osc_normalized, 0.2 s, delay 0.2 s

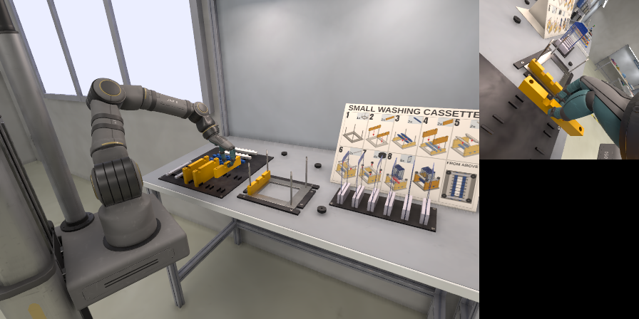R 450 128 91, 0 0 -100, 36 -93 0, 8, tips 13 28 106, 18 49 106, 4 49 105. Base. Camera -5 -675 502, 49 78 -40, 82 -56 -8

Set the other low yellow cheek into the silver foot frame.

[0.160, -0.275, 0.091, 0.021, -0.006, 0.008, 1.00, 0.000, 0.000, 0.000, 0.000, 0.000, 0.000, 0.000, 0.000, 0.000, 0.000, 0.000, 0.000]
